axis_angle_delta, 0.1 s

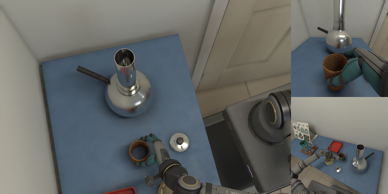R 479 -51 62, 60 -33 -73, -49 -87 0, 55, tips 13 4 105, 18 71 105, 3 71 105. Base. Camera 533 148 1225, -10 -29 -95, -93 35 -1

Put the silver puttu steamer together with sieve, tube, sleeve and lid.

position: 0.0 0.0 0.6; rotation: -0.11 -0.04 0.99 0.3; gripper: 4.0; thumb: 0.1 1.1 0.0; index: 0.0 -0.7 0.0; middle: 0.0 -0.4 -0.1
base: 0.0 0.0 0.0
